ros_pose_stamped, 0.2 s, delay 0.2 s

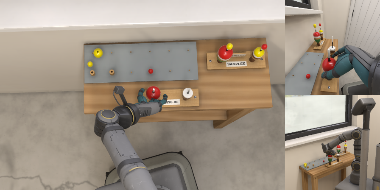R 406 -84 116, 60 -32 -73, -50 -87 -3, 40, tips 13 3 105, 12 75 106, 5 37 60. Camera 187 6 1318, 18 -5 -98, -27 -96 -1
pose: {position: {x: 0.4057, y: -0.0842, z: 0.1164}, orientation: {x: 0.897, y: -0.244, z: 0.359, w: 0.082}}
gripper: {position: 0.0401}
thumb: {thumb_x: 0.0128, thumb_y: 0.0035, thumb_z: 0.1046}
index: {index_x: 0.0123, index_y: 0.0755, index_z: 0.1057}
middle: {middle_x: 0.0054, middle_y: 0.0369, middle_z: 0.0597}

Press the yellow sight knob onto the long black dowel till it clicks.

pose: {position: {x: 0.3903, y: -0.0758, z: 0.1372}, orientation: {x: 0.902, y: -0.224, z: 0.360, w: 0.074}}
gripper: {position: 0.0404}
thumb: {thumb_x: 0.0128, thumb_y: 0.0027, thumb_z: 0.1046}
index: {index_x: 0.0123, index_y: 0.0758, index_z: 0.1057}
middle: {middle_x: 0.0054, middle_y: 0.0369, middle_z: 0.0618}
